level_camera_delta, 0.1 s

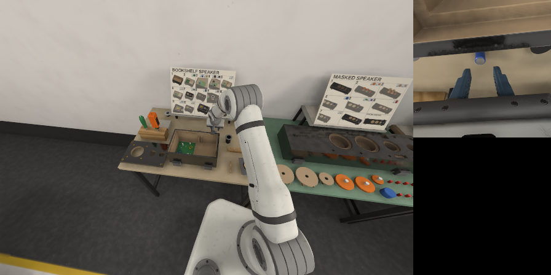R 61 738 670, 5 94 35, -99 0 14, 37. Base. Head 20 51. Camera 806, 0 78 62, 100 0 0

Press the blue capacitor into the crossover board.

R499506500501499500500
